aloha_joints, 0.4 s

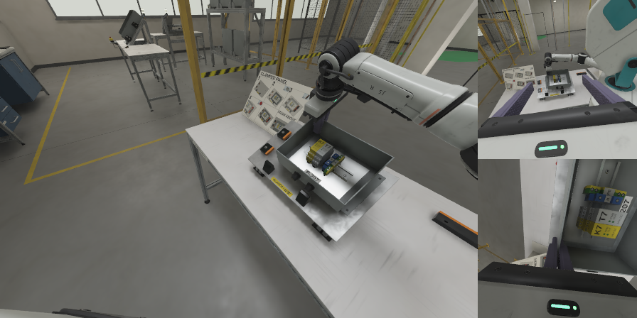R joints 93 19 -80 61 -117 92 -5, 680 -197 236, 38 -22 -90, -61 67 -42, 3. L joints 34 84 57 125 -39 84 22, 207 222 583, 58 -76 -29, -79 -62 3, 128. Torso joints 391. Base. Camera 154 12 546, 72 11 -68, 15 -99 0
[0.597, 1.468, 0.991, 2.182, -0.673, 1.469, 0.384, 1.00, 1.624, 0.333, -1.403, 1.070, -2.049, 1.604, -0.079, 0.02, 0.391, 0.000, 0.000, 0.000]

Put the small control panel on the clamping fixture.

[0.600, 1.465, 0.995, 2.183, -0.672, 1.474, 0.388, 1.00, 1.631, 0.217, -1.424, 0.878, -2.041, 1.621, -0.155, 0.00, 0.392, 0.000, 0.000, 0.000]
